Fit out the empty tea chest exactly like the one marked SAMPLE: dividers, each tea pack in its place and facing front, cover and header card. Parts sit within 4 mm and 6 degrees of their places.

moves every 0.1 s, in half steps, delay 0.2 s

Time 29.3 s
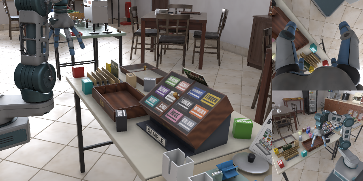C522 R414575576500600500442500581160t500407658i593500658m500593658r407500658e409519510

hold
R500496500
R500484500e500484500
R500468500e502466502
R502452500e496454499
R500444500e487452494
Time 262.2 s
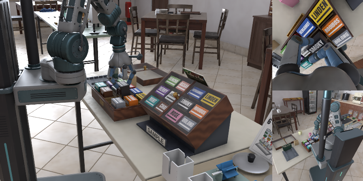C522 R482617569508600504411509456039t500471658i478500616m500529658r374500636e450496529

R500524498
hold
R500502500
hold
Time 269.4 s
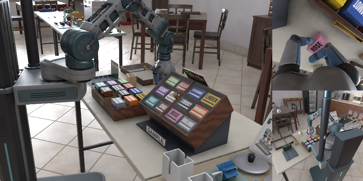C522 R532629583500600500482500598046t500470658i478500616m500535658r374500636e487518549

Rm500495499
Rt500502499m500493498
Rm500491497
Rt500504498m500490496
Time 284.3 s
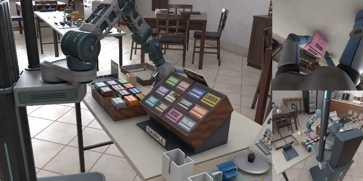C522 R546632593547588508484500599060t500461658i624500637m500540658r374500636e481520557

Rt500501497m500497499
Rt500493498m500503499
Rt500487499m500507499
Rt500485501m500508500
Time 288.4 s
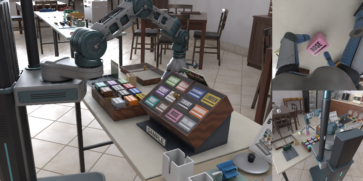C522 R550629593500600500401500486072t500455658i624500637m500545658r374500636e499526558

Rt500511501m500495501
Rt500511500m500494501
Rt500509500m500494501
Rm500493500
Rm500492499
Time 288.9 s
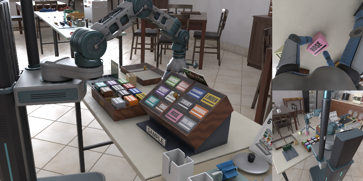C522 R550629593500600500401500486056t500465658i624500637m500540658r374500636e499526558

Rm500492499
hold
Rt500501499m500493499
Rm500491498
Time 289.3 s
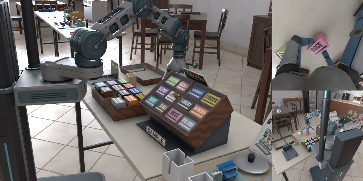C522 R550629593500600500401500486042t500471658i624500637m500532658r374500636e499526558

Rt500503498m500490497
Rt500504498m500490497
R498498500t500507497m500491496
R484490499500498500500t500508498m500492497
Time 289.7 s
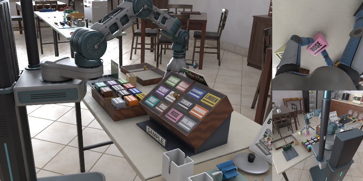C522 R550629593500600500401500486040t500470658i624500637m500529658r374500636e499526558

R463480499502496498500
R436464498502494498500
R414452496500492498500
R399444494500490498500
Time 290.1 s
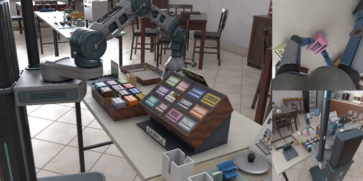C522 R546627593501600501401501485039t500471657i624500637m500529658r374500636e496523557

R393440493502490500500e417440458
R391440494500490500500e415450457
R391442492500490500500e415452459
R390448486500488500500
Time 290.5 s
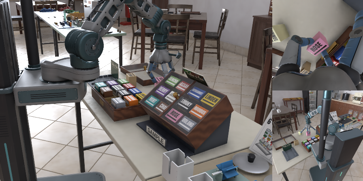C522 R529617592503600501402503479039t500471658i624500637m500529658r374500636e480509550

R388456476500488500500
R389466464500488500500
R392476453500488498500
R395490440500488498500
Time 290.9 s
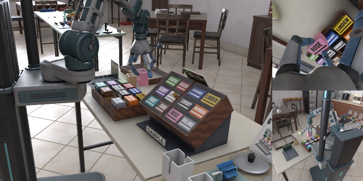C522 R502605588505600503405506471039t500471658i624500637m500529658r374500636e462499539

R401504429500488500500
R413516425498490500500
R425520426498490500500
R447518443498492500500
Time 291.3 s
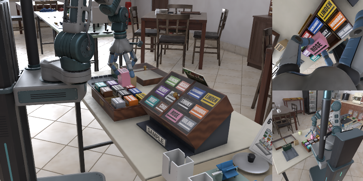C522 R481602575508600504408509462039t500471658i624500637m500529658r374500636e447493523

R464514462e469500475
R482508481500498502500e478502490
hold
hold
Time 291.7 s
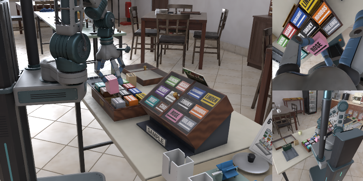C522 R469606563509600504410509458039t500471658i624500637m500529658r374500636e439492513

hold
R502518500
R504538501e513506536
R504556501498500502500e519510549
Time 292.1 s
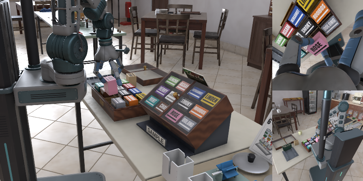C522 R468606561508600504410509457039t500471658i624500637m500529658r374500636e438492512

R500562500
R502560500
R502552500
R498538500
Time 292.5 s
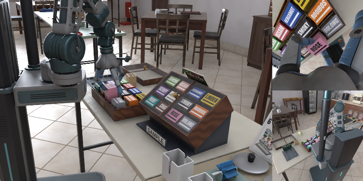C522 R468615561507600503410507457039t500471658i624500637m500529658r374500636e442495522

R498524500
hold
R500502498
hold
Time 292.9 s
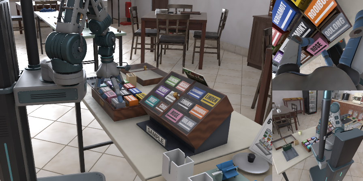C522 R469626562507600503410507457039t500471658i624500637m500529658r374500636e447497530

hold
Rt500501500m500507500
Rm500505499
Rm500505499
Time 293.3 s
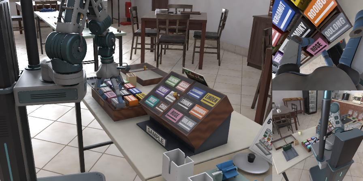C522 R469626561507600504410508457039t500471658i624500637m500530658r374500636e447497530

Rm500506499
Rm500503500
Rt500500499m500500501
hold
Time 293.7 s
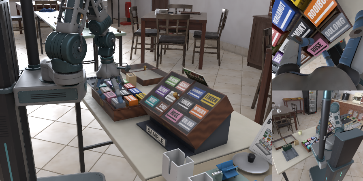C522 R469626561507600504410508457046t500472658i624500637m500537657r374500636e447497530

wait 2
R500488500503500495500t500500501
R502478502504500491500e465494474
R502482502504500491500
R504492501
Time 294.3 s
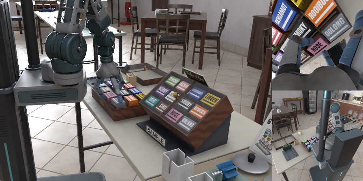C522 R469625561508600504410509457045t500471657i624500637m500536658r374500636e446497529

R509500504
R509502504m500501500
R505502503m500501499
R507502503
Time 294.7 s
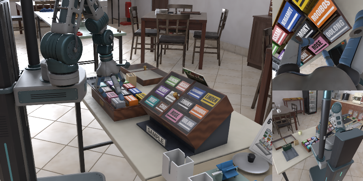C522 R470623562512599506411513457046t500471658i624500637m500536658r374500636e443497526

hold
hold
hold
R500488500
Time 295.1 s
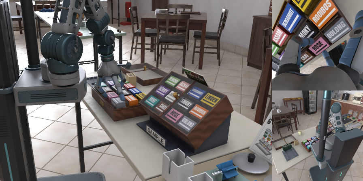C522 R471623563512599506411513457046t500471658i624500637m500537657r374500636e444497527

R500474500
R500470500
R500474500
R500484500
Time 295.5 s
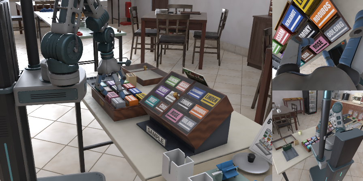C522 R471621563512599506411513457046t500471658i624500637m500537657r374500636e442496525

hold
hold
hold
R516498507502500498500t500511500i500500501m500488500r502500502
R531496515503500493500
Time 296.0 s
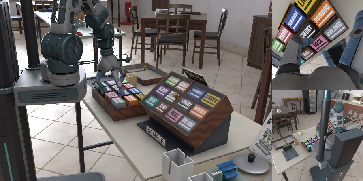C522 R471617563512599506411513457046t500471658i624500637m500537657r374500636e441495522

R554492527504500489500t500506499m500488500
R571488534505500485500t500502499m500491500r501500501
R580490536507500482500t500507497i498500501m500493497r501500502
R574496535507500482500t500502500i499500500m500496500r500500501
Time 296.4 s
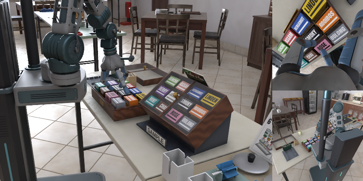C522 R476617565515599508411517457028t500481658i625500637m500527658r375500637e443495523

R551508525506498487500t500502499i499500500m500494498r501500501e519514523
R529516515t500507496i497500503m500484493r504500504e512514520
R513512504501500496500t500501500i501500500m500499500r500500499
Rt500506498i500500501m500492496r503500502
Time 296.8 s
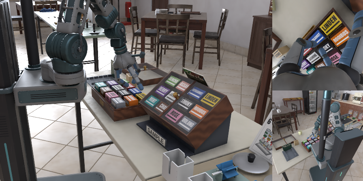C522 R491615573526596513414529458016t500484656i623500639m500520656r376500638e448497529

Rt500494503i502500498m500508504r498500498
Rt500501499i498500501m500496498r501500501
Rt500494503i501500499m500506504r497500498
hold
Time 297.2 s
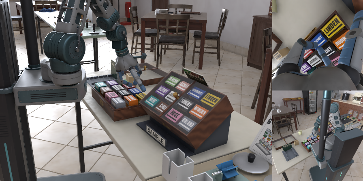C522 R494617574528595513415531458004t500488655i623500639m500512654r378500640e449498530

Rt500496502
hold
hold
hold
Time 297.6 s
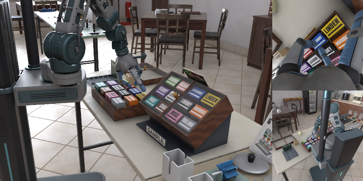C522 R494617574528595513415531458016t500483658i624500638m500517657r376500638e449498530

R500512500
R498524500502500502500
R498526500
R500518498
R500508500
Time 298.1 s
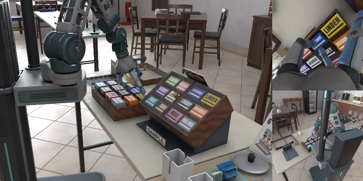C522 R494621574527595514414531458016t500482658i624500638m500517657r376500638e450499532

R502502502
R505500503
R505500503
hold
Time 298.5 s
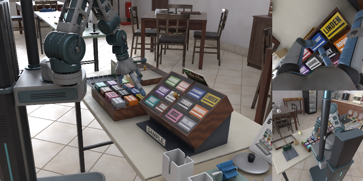C522 R494622574527595514414531458016t500482658i624500638m500517657r376500638e451500533

R502500500
hold
hold
R500488500
R500474500
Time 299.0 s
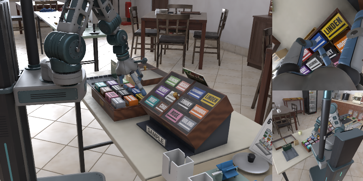C522 R495622574527595514414531458016t500482658i624500638m500517657r376500638e452500534

R500470500
R500474498
R500484500
hold
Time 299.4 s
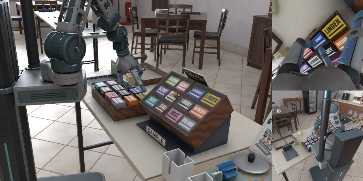C522 R495617574527595514414531458016t500482658i624500638m500517657r376500638e450499531

hold
hold
R504502520t500494500m500506500
R508502545498500502500
R515502579497500505500
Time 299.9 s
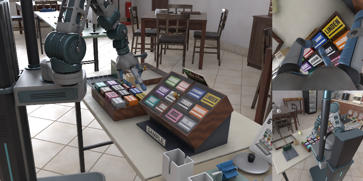C522 R495616574527595514414531458016t500482658i624500638m500517657r376500638e449498529

R519502604495500507500
R522504618496498509500
R523504624496498509500
R523504624496498509500
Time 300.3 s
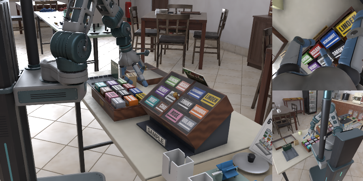C522 R497616590524596512413527458027t500477658i624500638m500523657r376500638e456501540

R523504626497498507500
R523504626497500507500
R523504624498500509500
R523504624498498509500
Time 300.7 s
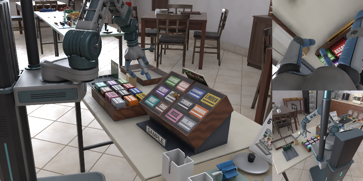C522 R501617613518598509412520456028t500476658i624500638m500523657r376500638e465509560

R523504624497498507500
R523504626497498507500
R523504626497500507500
R523504624498500509500e528568605
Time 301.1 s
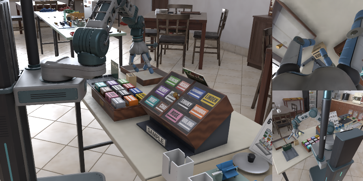C522 R505618640511599506412513455028t500476658i624500638m500523657r376500638e474519582

R523504624498498509500e524576609
R524504620497498507500e517580615
R521502612499500504500e506582609
R516502587499500504500e498576590
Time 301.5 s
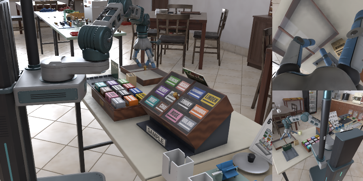C522 R509619667505600502411505454028t500476658i624500638m500523657r376500638e479533606

R513502557
R507500527502500500500
R504498509
hold
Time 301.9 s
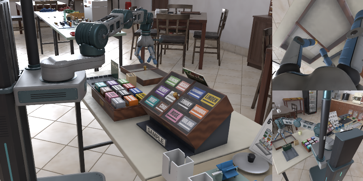C522 R512620688500600499411499454028t500476658i624500638m500523657r376500638e479549626

hold
R498514500
R498528498
R500538500
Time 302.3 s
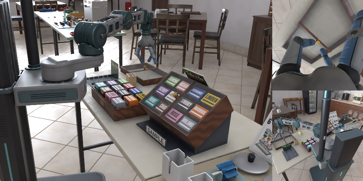C522 R513620690500600500411500454028t500476658i624500638m500523657r376500638e479550627

R500540500
R500536500
R500528500
R500516500
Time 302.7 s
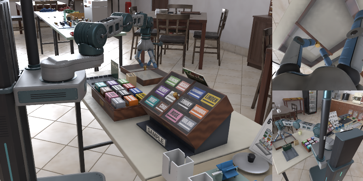C522 R512627690500600500411500454028t500476658i624500638m500523657r376500638e479553627

hold
hold
Rt500505500m500495500
hold
Rt500505500m500495500
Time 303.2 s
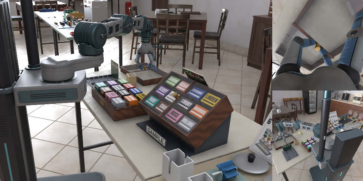C522 R512631690500600500411500454028t500476658i624500638m500523657r376500638e479555627

Rt500505500m500495500
Rt500505500m500495500
Rt500506497i499500501m500491496r501500500
Rt500515491i495500504m500477486r503500503
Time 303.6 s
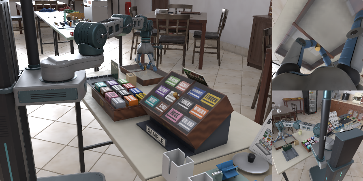C522 R512631690500600500411500454016t500483658i624500638m500518658r376500638e479555627

Rt500523484i493500506m500465474r507500506
Rt500521487i493500506m500468477
Rt500523485i493500505m500465473r507500505
Rt500523484i493500505m500464472r507500505
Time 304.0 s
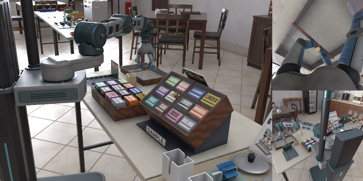C522 R512632690500600500411500454011t500485656i620500641m500515657r379500641e479555627

Rt500524484i493500505m500463471r507500505
Ri493500505r507500505
Ri493500505r507500505
Ri493500504r507500504
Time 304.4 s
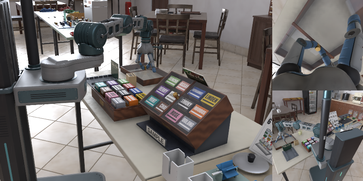C522 R512631690500600500411500454010t500486656i612500648m500515656r387500647e479555627

R500496500i494500503r507500504
hold
R500496500i495500502r505500503
Ri495500502r504500502
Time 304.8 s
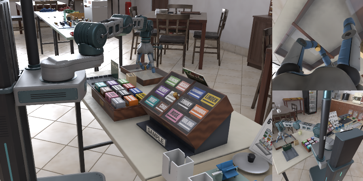C522 R512631690500600500411500454010t500486656i604500653m500515657r396500653e479555627

hold
hold
R500476500t500523485i499500501r502500500
R500452498
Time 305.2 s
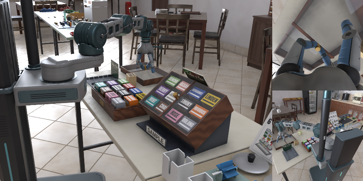C522 R512631690500600500411500454010t500486656i598500655m500515657r401500655e479555627

R500420498
R496400491e499454484
R489398465
R479414433
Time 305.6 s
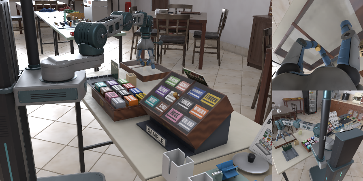C522 R512622690500600500411500454010t500486656i598500656m500515657r403500655e479549626

R472432405
R466448392
R462460385500502502500
R462468381
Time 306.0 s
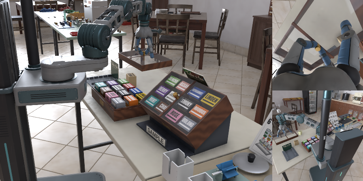C522 R509604678501600501411501454010t500486656i597500656m500515657r403500655e479533612

R461478379
R462486381
R462494381
R461500379e463462397
